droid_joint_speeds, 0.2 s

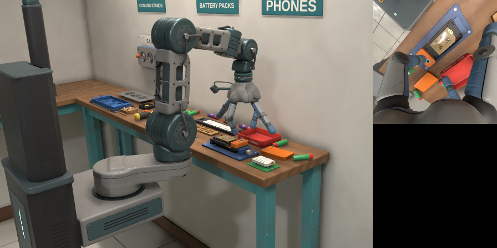R joints 27 -32 -1 113 0 68 3, 518 -49 888, 0 0 -100, 100 4 0, 62, tips 0 -41 157, 124 0 138, 0 40 157, -123 0 139. Torso joints 449. Camera -434 -1061 1347, 55 78 -30, 81 -59 -5

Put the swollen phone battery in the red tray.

[-0.34, -0.16, -0.31, 0.33, 0.05, -0.01, 0.57, 0.61, 0.000, 0.000, 0.000, 0.000, 0.000, 0.000, 0.000, 0.000, 0.000, 0.000, 0.000, 0.000, 0.000]
